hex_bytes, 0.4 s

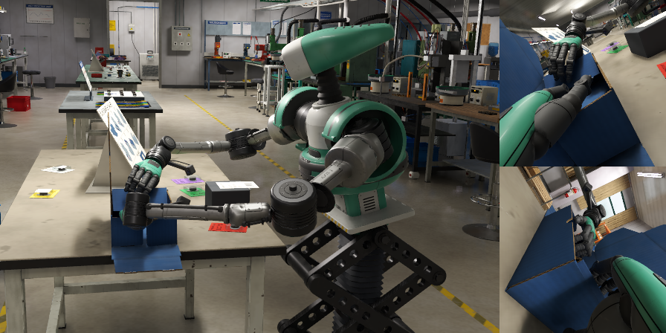R -291 445 1615, -40 79 -46, 20 -42 -89, 58, tips 15 11 124, 21 85 125, 4 83 125, -12 83 121, -27 86 109. L -230 481 1426, 7 88 48, 29 44 -85, 0, tips 65 -96 79, 23 -80 105, 5 -84 111, -13 -79 106, -32 -68 91. Base. Camera 494, 1 20 98, 100 -3 0

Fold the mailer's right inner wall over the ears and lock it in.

7F17A686F81A57D7E76AC8008008008037F17FF8008008008008008008008008008057BB77F7FA7D4815FFF800800800800800800800800800800800800800800800800800800
